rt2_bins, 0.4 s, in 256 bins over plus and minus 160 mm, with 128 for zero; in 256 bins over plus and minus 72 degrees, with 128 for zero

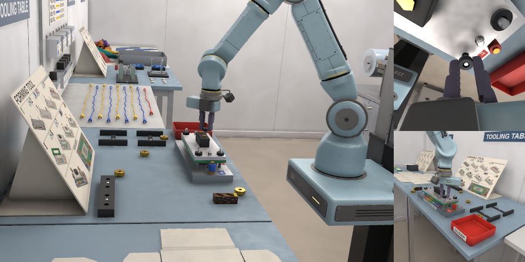R 447 -137 90, 0 0 -100, 75 -66 0, 18. Base. Camera 748 1255 480, -18 -94 -27, -98 17 7

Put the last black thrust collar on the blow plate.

0 128 128 119 128 128 128 255 128 128 128
